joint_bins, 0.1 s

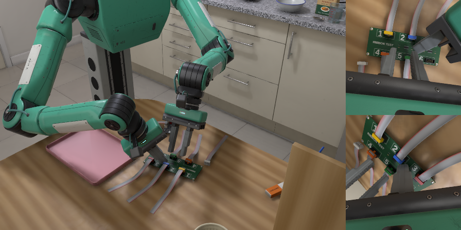R joints 31 43 -22 100 -109 87 51, 608 -293 869, 21 46 -86, -33 -80 -51, 0. L joints 59 -12 -58 65 -131 76 -8, 631 -256 895, 17 -47 -87, -94 -35 0, 27. Torso joints 617. Camera 1171 -743 1502, -62 55 -56, 67 74 -2

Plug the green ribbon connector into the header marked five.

128 128 128 128 128 128 128 0 127 128 127 127 128 127 128 62 128
